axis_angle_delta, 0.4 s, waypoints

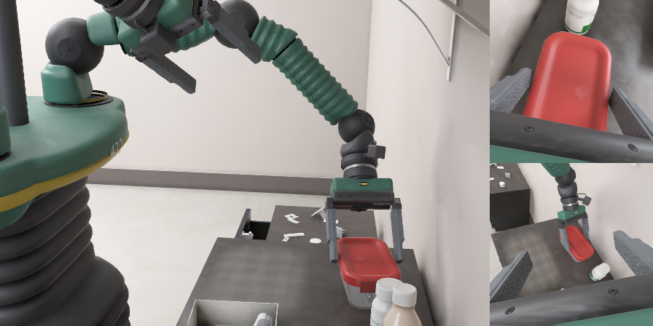R 399 -66 424, 52 60 -60, 85 -30 43, 110. L 632 96 69, 10 -66 -75, -99 -15 0, 105. Camera 572 -920 551, -15 94 -30, 99 16 0

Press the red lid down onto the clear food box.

right position: 0.0 0.0 0.0
left position: 0.0 0.3 0.7; rotation: -0.09 -0.83 0.55 0.1; gripper: 11.0
